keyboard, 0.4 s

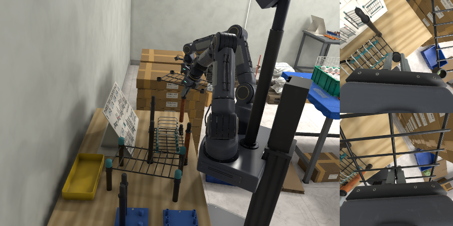R 158 656 1730, 0 100 0, 47 0 88, 6. L 134 638 1508, -30 92 27, 67 0 74, 20. Base. Camera 910, 4 45 89, 100 -8 0

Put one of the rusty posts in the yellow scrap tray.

R> x6 L> a53 r61 s12 k3 q13 l4 x20
